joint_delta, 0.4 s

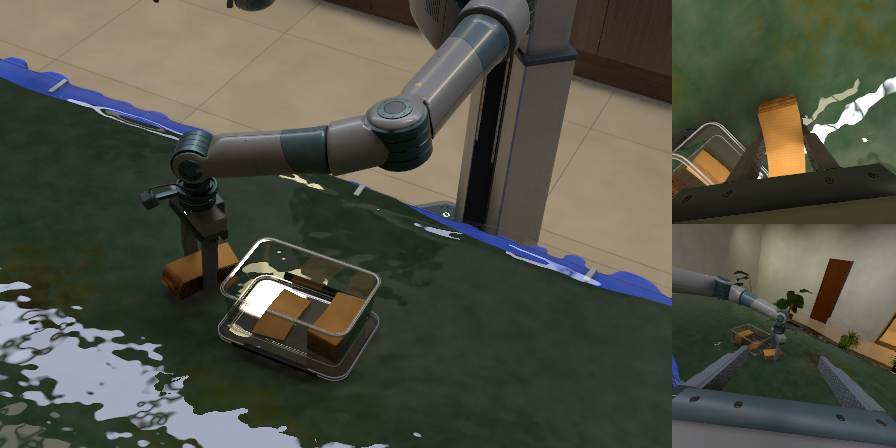R joints 50 20 -21 114 -99 75 -18, 616 8 1101, 24 93 -29, 97 -23 7, 128. L joints 83 47 -95 71 -91 79 41, 700 427 777, 0 0 -100, 29 -96 0, 58. Torso joints 631. Camera 968 1912 2137, -25 -73 -64, -95 29 5

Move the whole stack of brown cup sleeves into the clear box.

L509501503503503512501490
